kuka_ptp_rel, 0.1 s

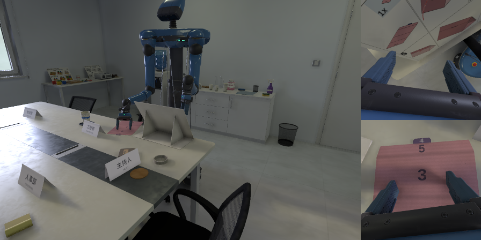R joints 22 -4 90 23 -54 141, 519 -312 20, 61 10 -79, 16 -99 0, 94. L joints 0 24 95 5 -107 114, 601 197 204, 20 -9 -97, -91 -38 -16, 94. Torso joints 706. Base. Camera 1943 415 614, -93 -17 -33, -18 98 0

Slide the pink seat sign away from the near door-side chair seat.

R: PTP_REL {A1 1.64, A2 -0.21, A3 0.14, A4 0.46, A5 -0.14, A6 -0.65}
L: PTP_REL {A1 -0.08, A2 0.07, A3 -0.13, A4 -0.05, A5 0.04, A6 0.05}
